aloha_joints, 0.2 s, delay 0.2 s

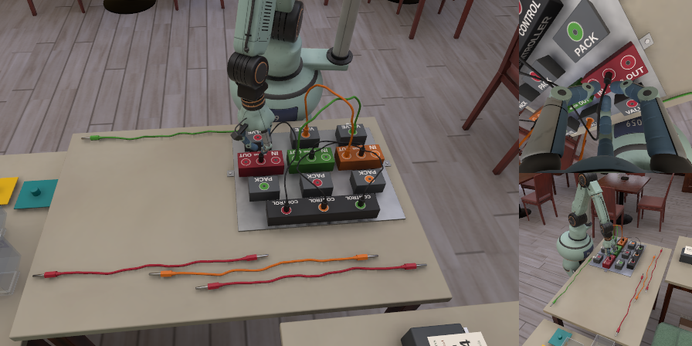R joints 14 11 136 20 29 118, 310 -46 111, 2 13 -99, -87 -49 -8, 17, tips 0 -17 146, 14 8 145, -13 8 146. Torso joints 283. Base. Camera 1067 -35 884, -65 -1 -76, -3 100 1
[0.244, 0.189, 2.371, 0.353, 0.498, 2.067, 0.12, 0.000, -0.017, 0.146, 0.014, 0.008, 0.145, -0.013, 0.008, 0.146, 0.283, 0.000, 0.000, 0.000]

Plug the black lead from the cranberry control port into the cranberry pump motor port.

[0.251, 0.031, 2.373, 0.301, 0.599, 2.428, 0.14, 0.000, -0.017, 0.147, 0.015, 0.009, 0.146, -0.015, 0.009, 0.147, 0.283, 0.000, 0.000, 0.000]
